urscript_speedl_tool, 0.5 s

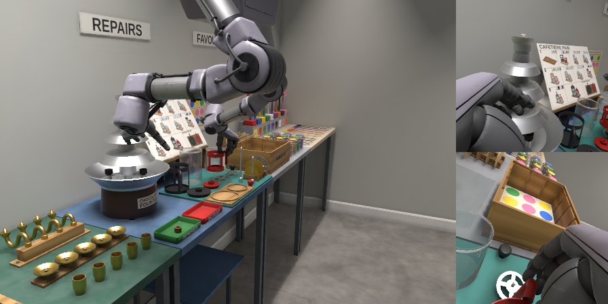R -10 387 1629, -9 99 10, 69 -1 72, 26, tips 14 23 124, 22 68 126, 5 60 124, -12 42 56, -28 40 51. L -210 211 1053, 38 68 63, 69 25 -68, 96, tips 15 11 123, 26 -103 125, 5 -104 125, -16 -104 122, -40 -101 104. Base. Camera 513, 0 23 97, 100 -1 0

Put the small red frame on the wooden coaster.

speedl(in_tool([-0.034, -0.044, -0.006, 0.12, 0.03, -1.07]), a=5) # right
rq_move(226) # right
set_thumb([0.000, 0.000, 0.000]) # right
set_index([0.000, 0.000, 0.000]) # right
set_middle([0.000, 0.000, 0.000]) # right
set_ring([0.000, 0.000, 0.000]) # right
set_little([0.000, 0.000, 0.000]) # right
speedl(in_tool([0.000, 0.000, 0.000, 0.00, 0.00, 0.00]), a=5) # left
rq_move(0) # left
set_thumb([0.000, 0.000, 0.000]) # left
set_index([0.000, 0.000, 0.000]) # left
set_middle([0.000, 0.000, 0.000]) # left
set_ring([0.000, 0.000, 0.000]) # left
set_little([0.000, 0.000, 0.000]) # left
set_base([0.000, 0.000, 0.000])
